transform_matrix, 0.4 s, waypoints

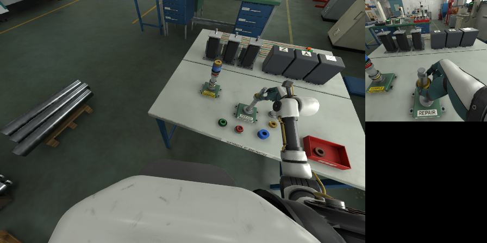R 567 -374 184, 41 51 -75, 82 -57 7, 19, tips 20 24 124, 16 71 125, 6 45 63, -10 43 56, -22 42 51. Base. Camera 52 5 694, 51 6 -86, 11 -99 0
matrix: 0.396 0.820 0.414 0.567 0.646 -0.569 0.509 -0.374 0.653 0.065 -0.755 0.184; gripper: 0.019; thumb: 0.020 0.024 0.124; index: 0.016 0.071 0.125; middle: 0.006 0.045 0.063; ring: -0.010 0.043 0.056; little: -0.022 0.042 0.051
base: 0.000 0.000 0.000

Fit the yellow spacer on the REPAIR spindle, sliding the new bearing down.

matrix: 0.421 0.819 0.389 0.565 0.642 -0.573 0.510 -0.374 0.641 0.035 -0.767 0.132; gripper: 0.004; thumb: 0.018 0.052 0.116; index: 0.019 0.043 0.116; little: -0.021 0.041 0.052
